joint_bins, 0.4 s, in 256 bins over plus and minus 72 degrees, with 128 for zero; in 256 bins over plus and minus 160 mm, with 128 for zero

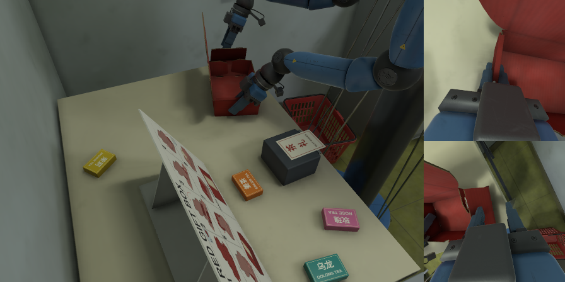R joints 25 -4 93 24 -76 -31, 456 -296 881, 38 26 -89, 8 -96 -25, 49. L joints -46 -6 80 -38 -54 69, 428 17 832, 63 6 -77, 10 -99 0, 13. Torso joints 824. Base. Camera 468 855 1537, 3 -70 -72, -100 -4 0

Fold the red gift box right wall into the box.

102 110 147 107 159 150 175 128 128 128 128 128 128 11 128 128 128 128
